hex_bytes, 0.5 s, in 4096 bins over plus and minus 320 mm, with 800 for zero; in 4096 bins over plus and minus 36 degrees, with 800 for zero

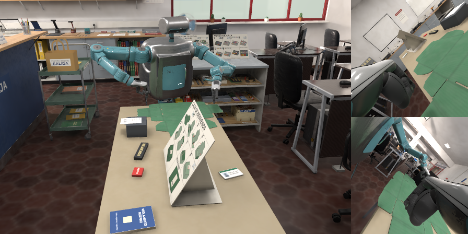R -200 630 1858, 33 94 0, 94 -33 1, 0, tips 21 44 80, 17 48 125, 6 44 75. L 246 630 1745, -2 96 -28, 7 28 96, 0, tips 21 -44 81, 17 -48 125, 6 -44 75. Base. Camera 715, 0 39 92, 100 0 0

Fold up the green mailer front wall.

8027FE801800800800FFF8008008008008008008008008008008008008008008006707DC93991C7F46A8802800800800800800800
